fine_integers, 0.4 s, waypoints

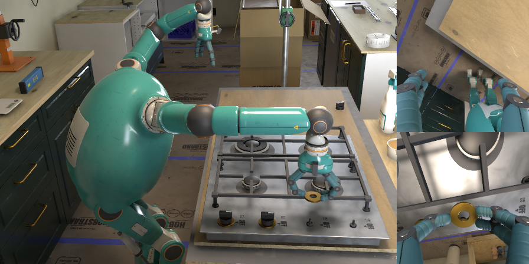R 313 -719 116, 0 0 -100, 77 -64 0, 39, tips 0 -28 130, 12 28 130, -12 28 130. L 446 242 231, 0 1 -100, 0 -100 -1, 126, tips 0 75 145, 12 -74 147, -12 -74 147. Base. Camera -376 -1555 868, 35 82 -45, 91 -42 -5
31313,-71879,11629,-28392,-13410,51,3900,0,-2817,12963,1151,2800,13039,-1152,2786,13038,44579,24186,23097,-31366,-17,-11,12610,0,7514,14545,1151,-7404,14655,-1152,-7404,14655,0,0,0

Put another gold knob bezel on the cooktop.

26881,-76766,9679,-28524,-13195,97,2414,0,-1987,12620,1152,2068,12805,-1152,2057,12805,44606,24176,23076,-31358,-16,-3,12610,0,7514,14544,1151,-7404,14655,-1151,-7404,14655,-1,18,1
